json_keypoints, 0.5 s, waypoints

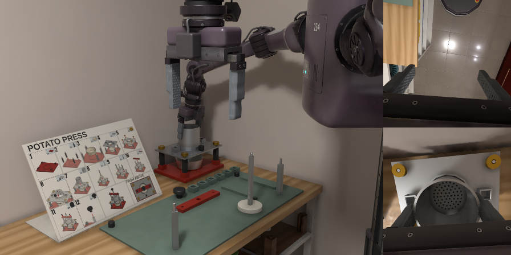R 438 -689 161, 15 -13 -98, -66 -75 -1, 88. L 377 277 483, 0 0 -100, -78 62 0, 110. Base. Camera 377 899 615, 3 -97 -26, -100 -3 -1
{"right": {"points": [419.5, -673.4, 278.3, 473.6, -648.1, 161.0, 401.9, -729.3, 160.4]}, "left": {"points": [377.1, 277.0, 602.6, 326.3, 317.5, 482.6, 428.1, 236.6, 482.6]}, "base": [0.0, 0.0, 0.000]}

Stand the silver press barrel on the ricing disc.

{"right": {"points": [419.1, -673.0, 271.1, 469.9, -651.4, 153.8, 404.8, -725.2, 153.3]}, "left": {"points": [376.9, 277.6, 602.6, 326.1, 317.9, 482.6, 427.8, 237.0, 482.7]}}
